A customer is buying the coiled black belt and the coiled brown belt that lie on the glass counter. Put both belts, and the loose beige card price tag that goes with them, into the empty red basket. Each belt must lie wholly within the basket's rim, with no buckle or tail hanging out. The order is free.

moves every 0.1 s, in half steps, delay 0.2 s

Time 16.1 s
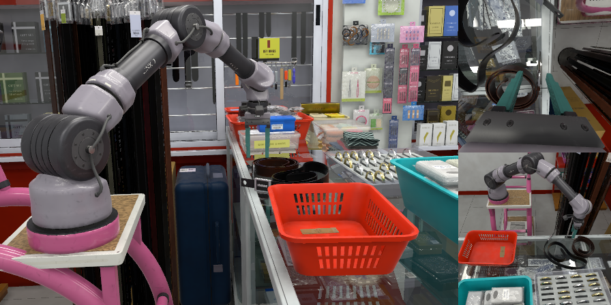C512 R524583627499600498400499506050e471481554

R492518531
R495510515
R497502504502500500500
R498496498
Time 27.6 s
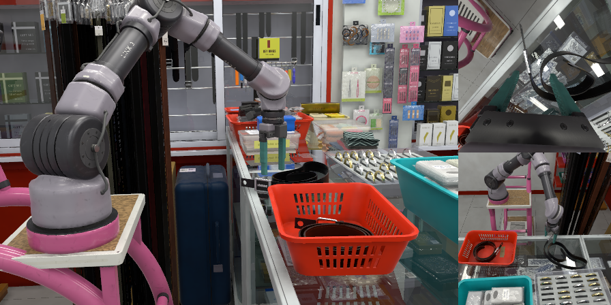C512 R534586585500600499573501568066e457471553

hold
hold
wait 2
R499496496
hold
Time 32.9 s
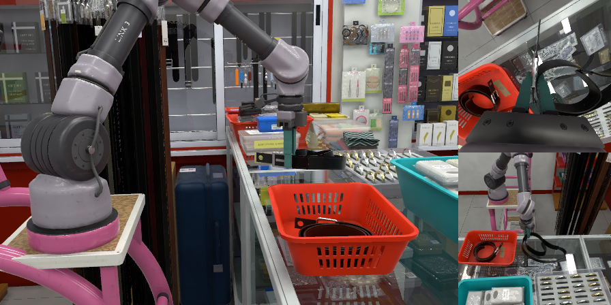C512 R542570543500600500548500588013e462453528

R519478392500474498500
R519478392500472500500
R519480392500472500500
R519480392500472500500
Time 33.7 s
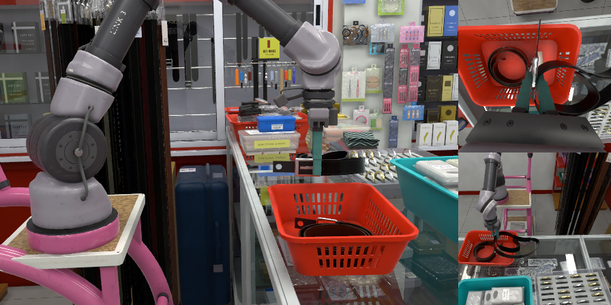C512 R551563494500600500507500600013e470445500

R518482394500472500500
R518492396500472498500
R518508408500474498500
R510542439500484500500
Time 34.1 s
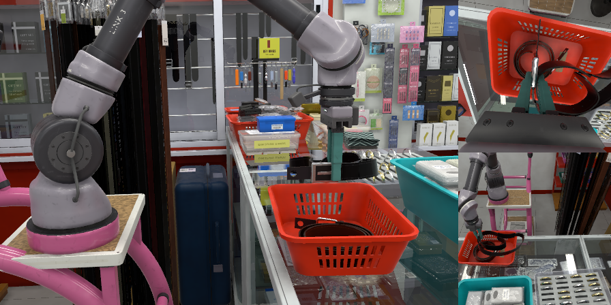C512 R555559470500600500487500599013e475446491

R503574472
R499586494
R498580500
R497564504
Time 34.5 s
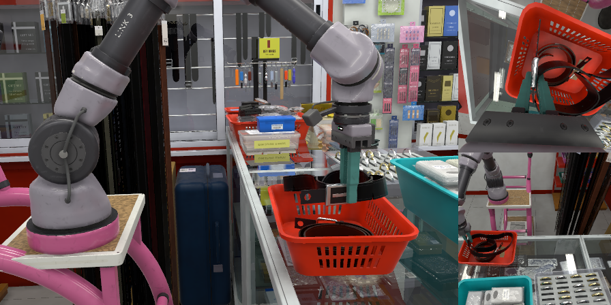C512 R557571459500600500477500597013e484452487

R498548502
R498536502
R498530502500500500525
R498516502e511510508
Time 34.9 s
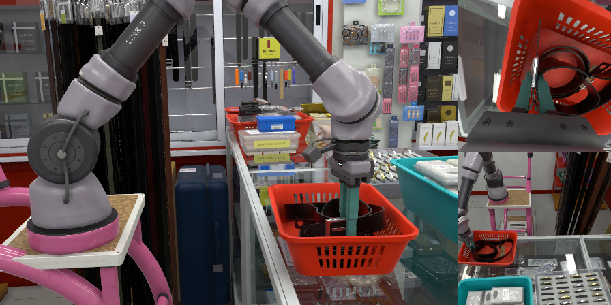C512 R557583459500600500477500597013e489455487

hold
hold
hold
hold
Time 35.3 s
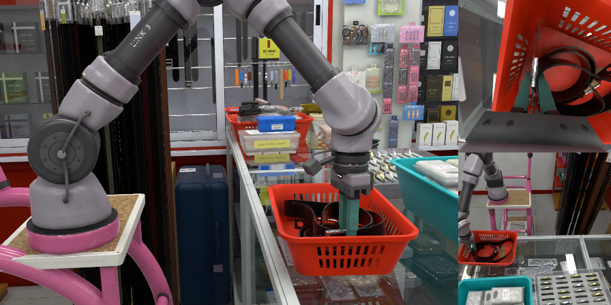C512 R557588459500600500477500597038e492458487

R498498502
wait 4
R498496502
hold
hold
R498498502
hold
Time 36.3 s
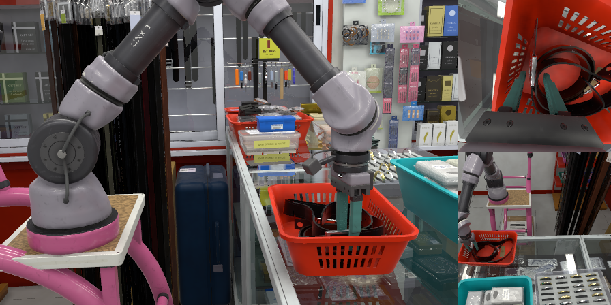C512 R557588459500600500477500597038e492458488

R498494502
R498480502
R498462502
R496438501
R491420502500500500515
R475410503
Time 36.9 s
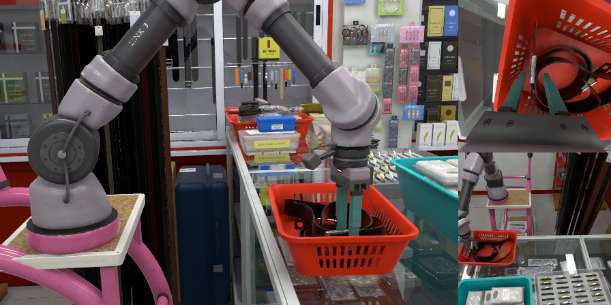C512 R557583459500600500477500597038e488454488

R458412506500500500535
R446426508
R441442509500500500540
R452458507500500500525
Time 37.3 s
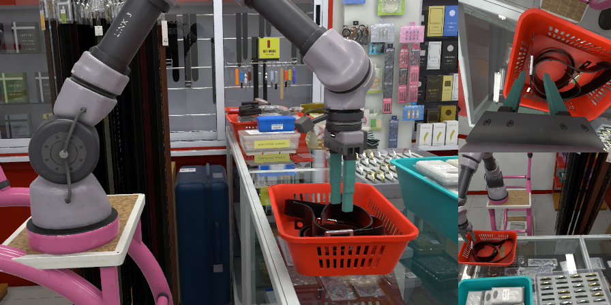C512 R551565460501600500477500597040e473445487

R466472506
R481486502500500502500
hold
hold
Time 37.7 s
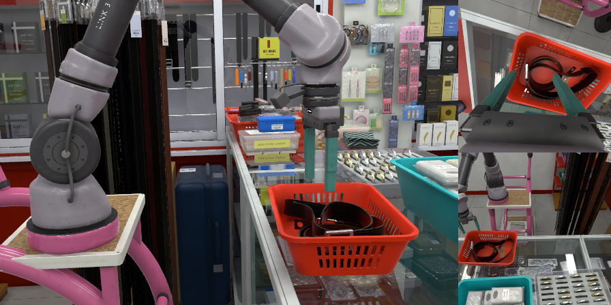C512 R542557461501600500477500597080e464440486

hold
hold
hold
hold
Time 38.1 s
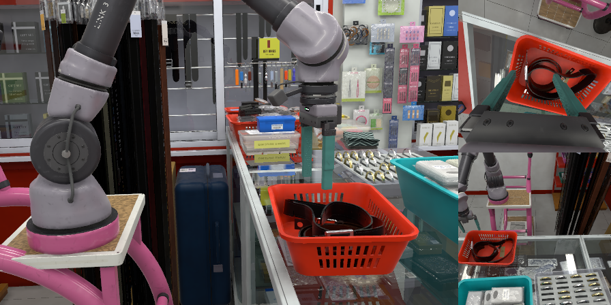C512 R542557461500600500477500597080e464440486

hold
hold
hold
hold
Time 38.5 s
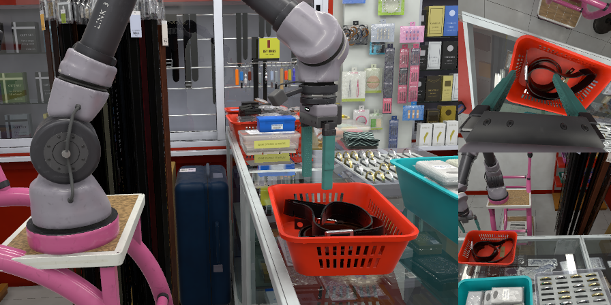C512 R542557461500600500477500597080e464440486

hold
hold
hold
hold
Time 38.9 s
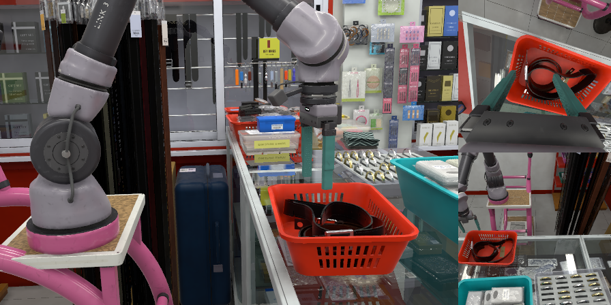C512 R542557461500600500477500597080e464440486

done
